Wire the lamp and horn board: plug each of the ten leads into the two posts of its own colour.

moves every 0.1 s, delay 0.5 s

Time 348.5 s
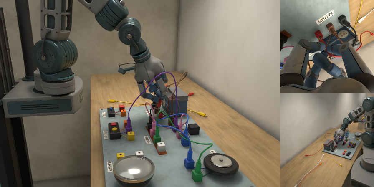C519 R519576464541588524579453540000t500480657i510500657m500477609r490500657e438473457

R499502499503500494500
R498502499505500491500
R497502498507500490500e495503484
R498502499506500491500
R498501499504500493500
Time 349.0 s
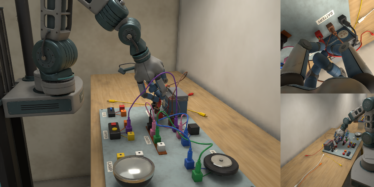C519 R520576464542587524578451540000t500480657i510500657m500477609r490500657e438473457

R499500500502500496500
R500500500
hold
hold
hold
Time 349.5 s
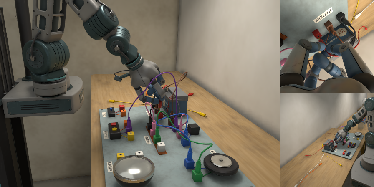C519 R519577464555577532569437534000t500480657i510500657m500477609r490500657e437474451

hold
R499502500
R499504501
R499506500e501503494
R500505500e501504494
R499504500e501503497
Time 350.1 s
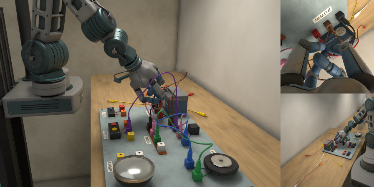C519 R519577464556576532568435534000t500480657i510500657m500477609r490500657e437474451

R500504501e501503498
Re502502499
R500501499
hold
hold
